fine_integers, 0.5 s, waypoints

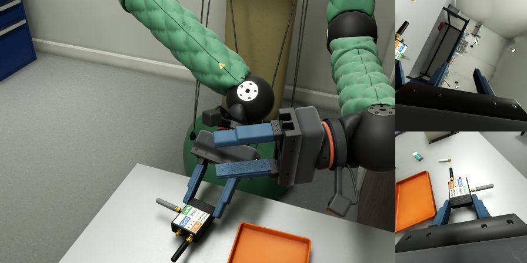R 989 183 30, 77 -14 -62, -17 -99 1, 49. L 1055 234 207, 42 -90 -10, 24 1 97, 60. Camera 1455 354 552, -75 -29 -59, -37 93 0
98898,18273,3034,27521,-2247,13209,4898,105491,23401,20705,15797,5396,1534,6038

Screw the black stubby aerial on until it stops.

98824,18468,2434,27512,-2220,13286,3905,105536,23359,20659,15808,5402,1543,6038
